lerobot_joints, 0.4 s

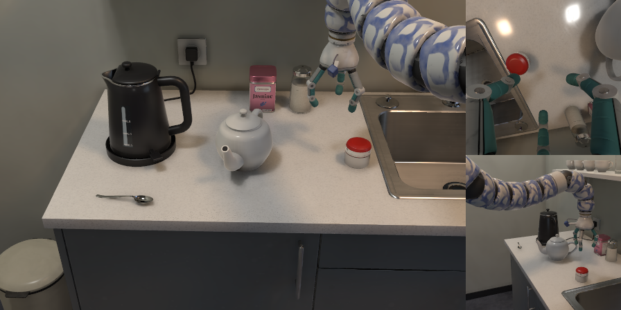R joints 66 14 -26 14 -38 -36 -36, 702 -577 1067, 0 0 -100, 100 -3 0, 84, tips 0 -50 147, 43 25 147, -44 25 147. Torso joints 880. Camera -9 420 1713, 61 -56 -56, -68 -73 -1
{"j1.pos": 65.7, "j2.pos": 14.0, "j3.pos": -26.0, "j4.pos": 14.0, "j5.pos": -38.1, "j6.pos": -35.8, "j7.pos": -36.3, "grip.pos": 59, "thumb_x.pos": 0.0, "thumb_y.pos": -50.5, "thumb_z.pos": 146.5, "index_x.pos": 43.4, "index_y.pos": 24.8, "index_z.pos": 146.7, "middle_x.pos": -43.5, "middle_y.pos": 25.0, "middle_z.pos": 146.5, "t1.pos": 879.9}

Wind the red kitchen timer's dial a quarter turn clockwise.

{"done": true}
